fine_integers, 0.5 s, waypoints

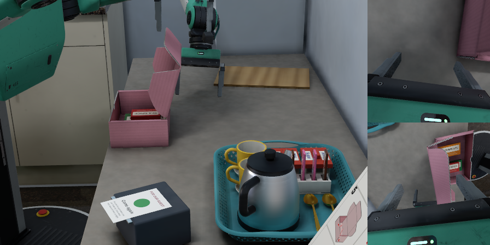R 610 15 1091, -3 -1 -100, -91 -41 3, 110. L 573 180 855, 10 -42 -90, -92 -38 8, 110. Base. Camera 1208 -1266 1460, -39 83 -41, 91 42 -3
61038,1471,109078,26124,-16956,-289,11000,57256,18002,85500,23442,-15341,4576,10987,0,0,0

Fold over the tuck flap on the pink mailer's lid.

61399,4437,107243,26305,-17065,-18,7000,57270,17964,85481,23443,-15339,4556,10954,-1,2,0
